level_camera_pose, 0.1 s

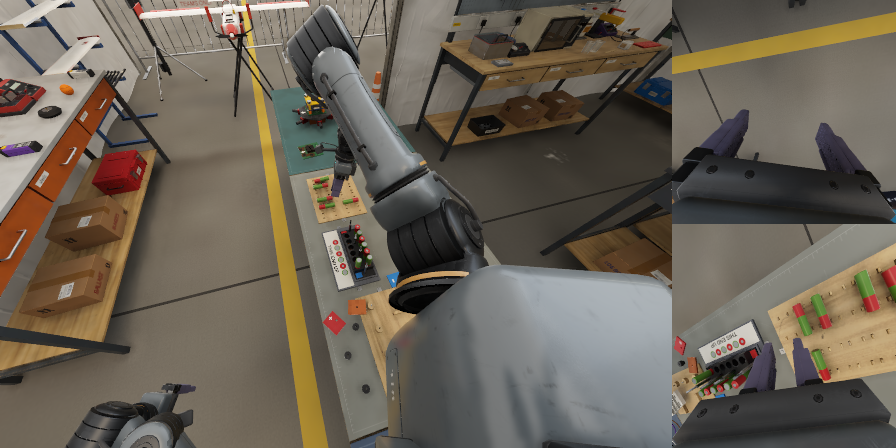R -2 600 563, -24 93 -28, -3 28 96, 27. L -375 695 -71, 0 100 0, -8 0 -100, 94. Base. Head -85 55. Camera 716, 0 82 57, 100 0 0
R499650391476593472497528596027 L406674232500600500492500400094 B500500500 E500500

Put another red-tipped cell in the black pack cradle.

R498652399464590475489523597027
